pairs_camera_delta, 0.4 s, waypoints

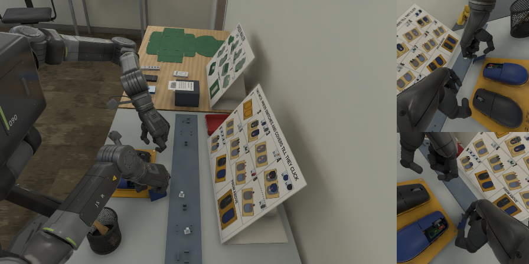R -144 172 795, -20 71 68, 87 -19 45, 14, tips 17 27 107, 17 67 108, 7 44 71, -10 41 62, -21 39 57. L -156 53 883, -13 77 63, -77 -48 42, 19, tips 17 -23 107, 17 -71 108, 6 -43 75, -10 -40 66, -22 -39 59. Base. Camera 1493, 7 -76 -65

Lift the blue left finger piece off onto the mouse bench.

R: position x=+11 y=+8 z=-31 rotation rx=+1.1 ry=-8.6 rz=-10.9 thumb thumb_x=+1 thumb_y=+0 thumb_z=+0 index index_x=+0 index_y=+0 index_z=+0 middle middle_x=+0 middle_y=-1 middle_z=+3 ring ring_x=+0 ring_y=+0 ring_z=+3 little little_x=+0 little_y=+0 little_z=+3 | L: position x=-24 y=+33 z=-30 rotation rx=+0.8 ry=-14.4 rz=-9.9 grip=-9 thumb thumb_x=+0 thumb_y=-4 thumb_z=-2 index index_x=+1 index_y=+7 index_z=-2 middle middle_x=+0 middle_y=+0 middle_z=-2 ring ring_x=+0 ring_y=+0 ring_z=+0 little little_x=+0 little_y=+0 little_z=+1 | base forward=+0 left=+0 turn_left=+0.0
